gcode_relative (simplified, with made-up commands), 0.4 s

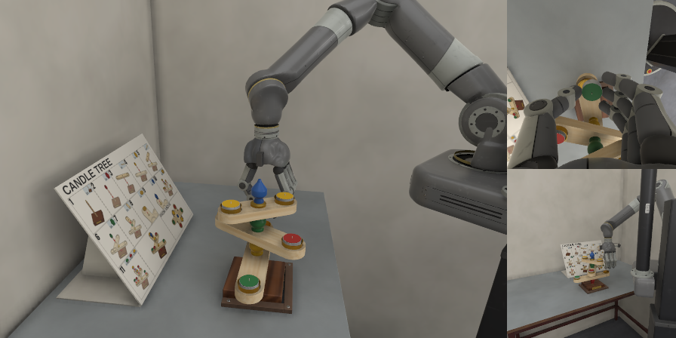R 426 344 150, -5 -3 -100, -88 -48 5, 35, tips 0 -29 177, 30 26 178, 0 29 178, -30 26 177. Base. Camera -138 942 544, 67 -65 -34, -69 -73 3

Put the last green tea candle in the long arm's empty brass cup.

G91 G1 X-0.7 Y13.9 Z-18.3 A0.1 B0.0 C9.3 S32.0
M100 (thumb) 0.0 -0.9 -0.7
M100 (middle) 0.0 1.0 0.4
M100 (ring) 0.0 0.7 0.9
